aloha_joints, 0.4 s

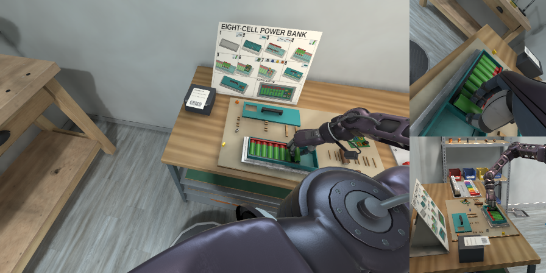R joints 84 113 -121 101 -56 44 94, 215 -461 65, -7 -8 -99, 67 74 -10, 13, tips 12 25 104, 20 51 106, 6 52 105, -8 35 47, -19 36 43. Torso joints 702. Base. Camera 111 -36 610, 49 -25 -84, -46 -89 0
[1.473, 1.969, -2.111, 1.755, -0.971, 0.768, 1.648, 0.16, 0.012, 0.025, 0.104, 0.020, 0.051, 0.106, 0.006, 0.052, 0.105, -0.008, 0.035, 0.047, -0.019, 0.036, 0.043, 0.702, 0.000, 0.000, 0.000]

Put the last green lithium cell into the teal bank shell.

[1.475, 1.969, -2.120, 1.757, -0.969, 0.755, 1.645, 0.00, 0.013, 0.030, 0.103, 0.020, 0.048, 0.105, 0.005, 0.049, 0.104, -0.008, 0.035, 0.047, -0.018, 0.036, 0.042, 0.702, 0.000, 0.000, -0.001]
